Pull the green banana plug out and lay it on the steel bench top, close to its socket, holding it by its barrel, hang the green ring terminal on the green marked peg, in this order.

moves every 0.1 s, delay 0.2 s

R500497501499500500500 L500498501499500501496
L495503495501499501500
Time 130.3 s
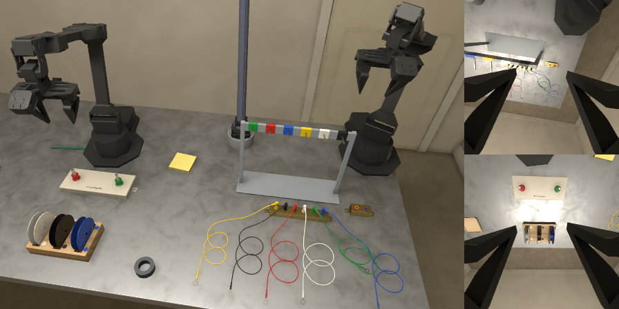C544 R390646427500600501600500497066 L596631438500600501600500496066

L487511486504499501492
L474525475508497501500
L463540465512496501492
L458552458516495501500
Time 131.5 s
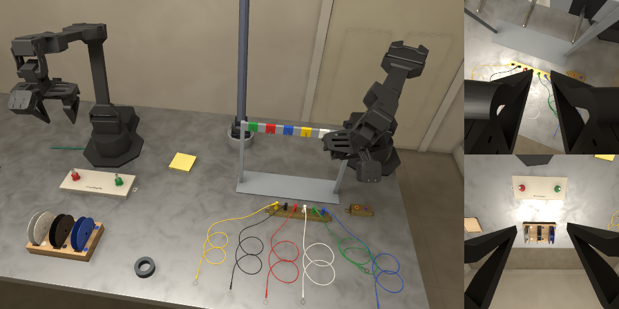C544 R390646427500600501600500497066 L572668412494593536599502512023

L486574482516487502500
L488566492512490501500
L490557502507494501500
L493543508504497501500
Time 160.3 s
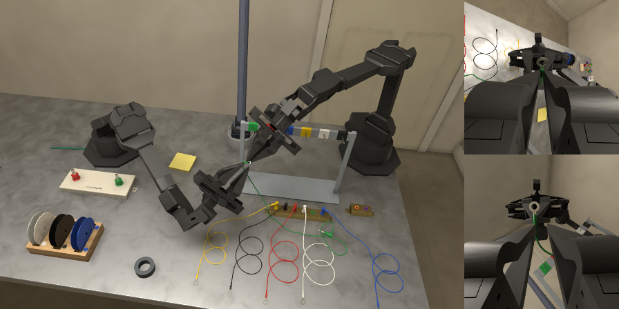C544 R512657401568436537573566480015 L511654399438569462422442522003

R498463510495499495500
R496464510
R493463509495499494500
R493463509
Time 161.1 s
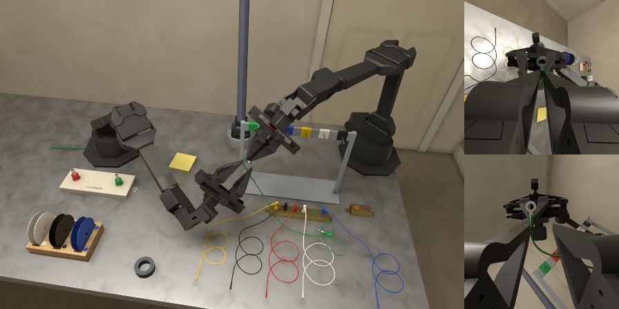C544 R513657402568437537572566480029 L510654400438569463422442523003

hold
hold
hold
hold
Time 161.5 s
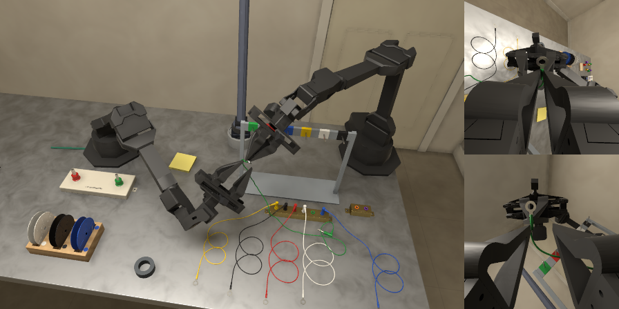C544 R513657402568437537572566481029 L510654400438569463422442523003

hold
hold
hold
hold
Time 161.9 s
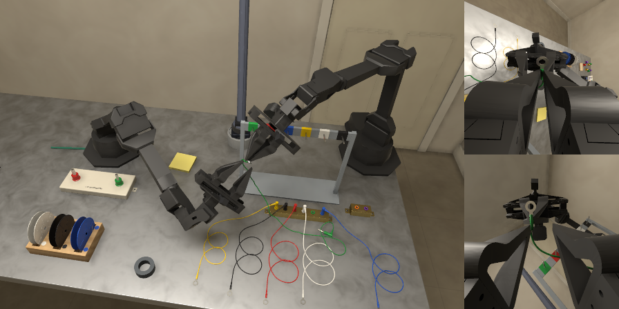C544 R513657402568437537572566481029 L510654400438569463422442523003

hold
hold
R492474502496500496500
R491483497496501498500
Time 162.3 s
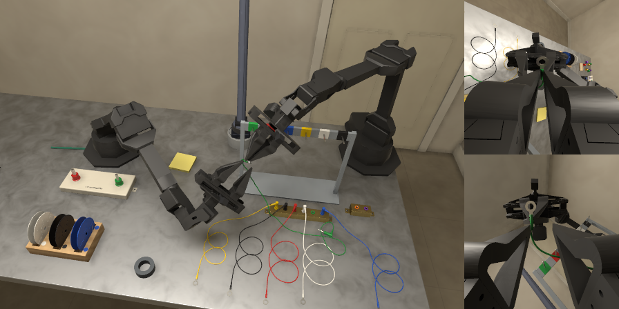C544 R513657402568437537572566481029 L510654400438569463422442523003

R489486495496501499500
R487486496495500499500
R489486499
R491485501495499498511
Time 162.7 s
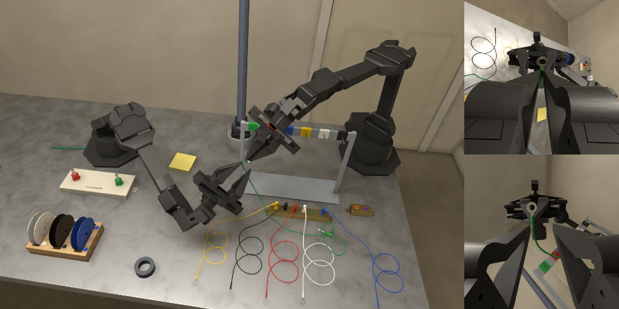C544 R512657401569438537572567479029 L510654400438569463422442523003

hold
hold
R496483502497499497500
hold
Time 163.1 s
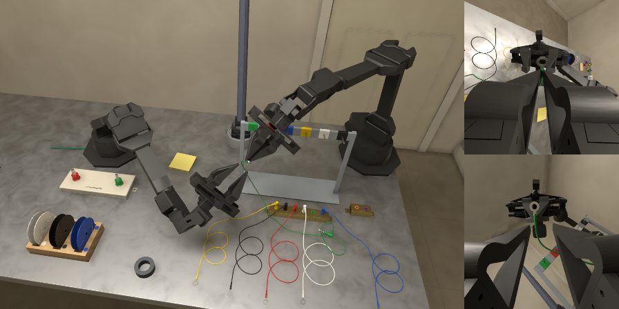C544 R510658401569439539571567479029 L510654400438569463422442523003

hold
hold
hold
hold
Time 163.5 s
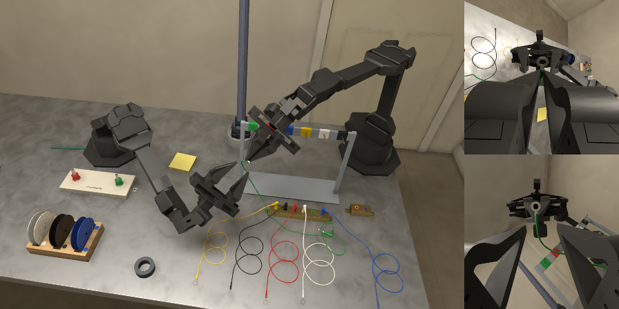C544 R510658401569439539571567479040 L510654400438569463422442523003

hold
L500498497
L499500495
L498502493499499501500
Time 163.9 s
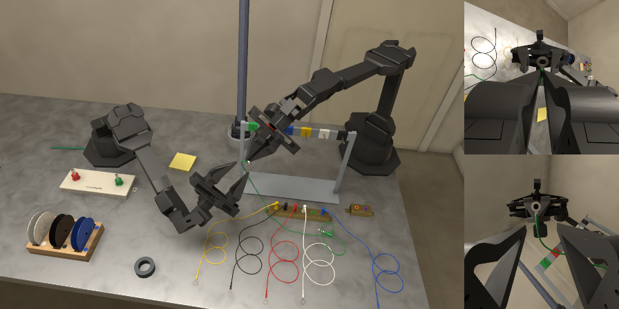C544 R510658401569439539571567479040 L510654400438569463422442523003

R497484502498500498490 L497502491
L497501491
R497484502498500498478 L498500492499499502500
L499498494
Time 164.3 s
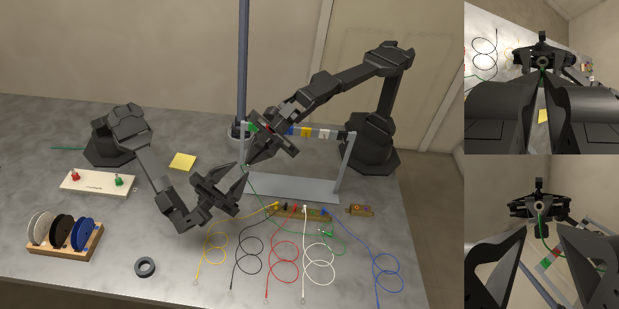C544 R510658401569439540572567479035 L510657398438569462421442522003

L499496495499499502500
hold
hold
L500494498
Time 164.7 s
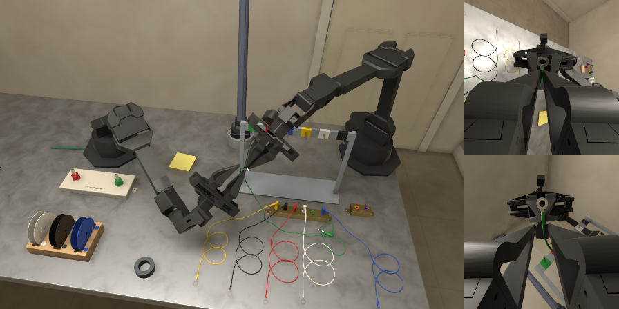C544 R510658401569439540571567479018 L510658397438569462422442522003

hold
hold
R497484502497500498496 L499492497498499502500
R497484502497500498492 L499491497498499503500
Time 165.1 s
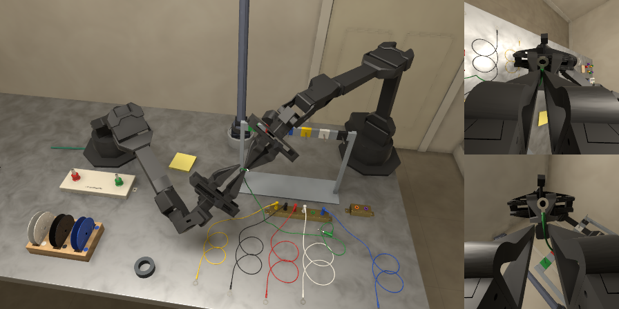C544 R510658401569439539571567479018 L510658397438569462422442522003

L498491497
hold
R497484501498500497500
R497484501498500497491
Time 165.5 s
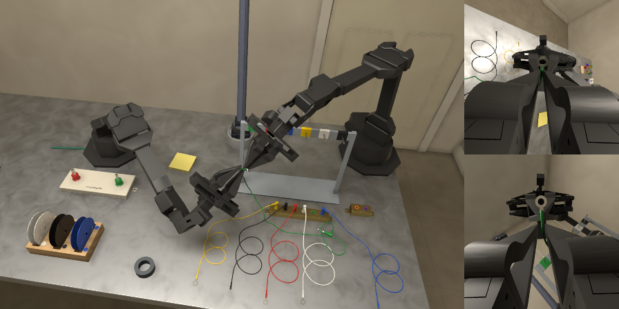C544 R510658401569439540571567479009 L509658396438568461422441522003

hold
hold
hold
hold
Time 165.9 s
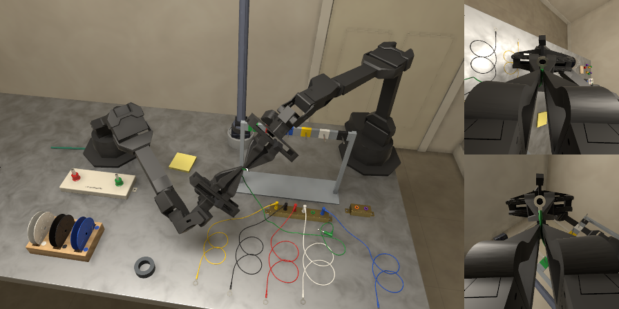C544 R510658401569439540571567479002 L509657397438568461422441522003

hold
L501493498499500501513
hold
hold
hold
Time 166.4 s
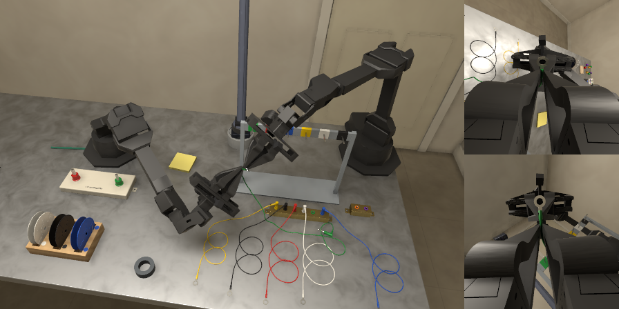C544 R510658401569439540571567479002 L509657397438568461422441522005

R496487501 L503486500498500503500
R495492500498499498500 L508474504498500504500
R495494505496494500500 L514464507497499504500
R497493517493486504500 L521456511
R500492530487477510500 L527447513497499505500
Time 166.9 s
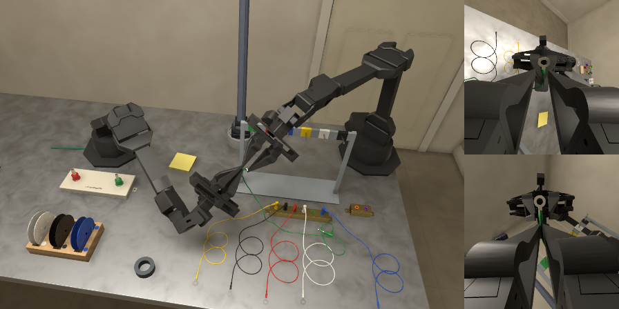C544 R510658401568439540572567479002 L509657396438568461422441522016

R503491542482468516500 L532442515498498505500
R503494547477465523500 L536438516
R501501547474466530500 L537434518497498505500
R497501544472471531500 L536433518
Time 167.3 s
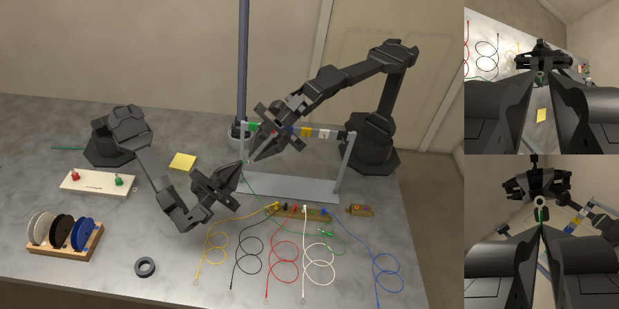C544 R509657407564450558568572487002 L515650399438567460422441522016

R493494539471479529500 L532436516
R494491535475486523500 L527447513
R497491531482493514500
R499484528488497506500 L512469507497499505500
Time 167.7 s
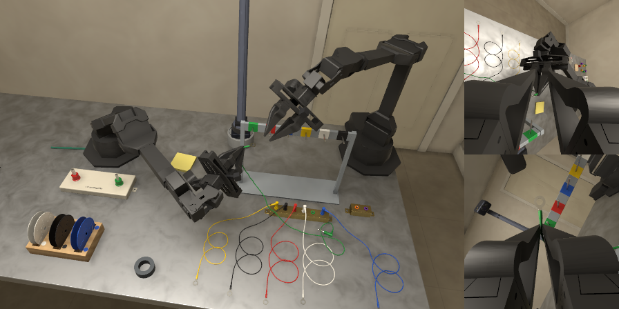C544 R509659421550488586546588486002 L524637403438567460422441521016

R498478523
R498478516 L507476504
hold
hold
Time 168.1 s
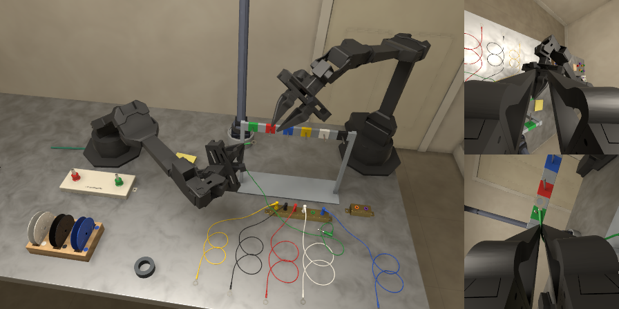C544 R509663428544505589533592478002 L527633405438567459422440520016

hold
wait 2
R495473508
R493472511
R492470514
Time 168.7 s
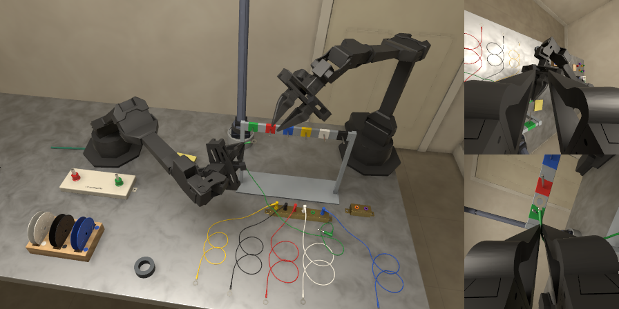C544 R510664429544506589532592478002 L527633405438567459422440520016

R491469516
R493471515
R495473514
R496475512
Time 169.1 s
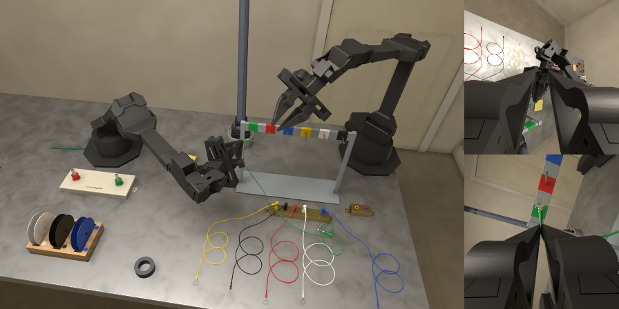C544 R508663431544506589532592478002 L527633405438567459422440520016

R497476510
hold
hold
R497477506
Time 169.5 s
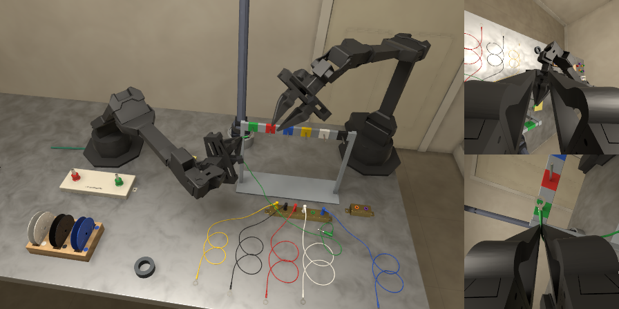C544 R508662433544506589532592478002 L527633405438567459422440520016

hold
hold
hold
hold
hold
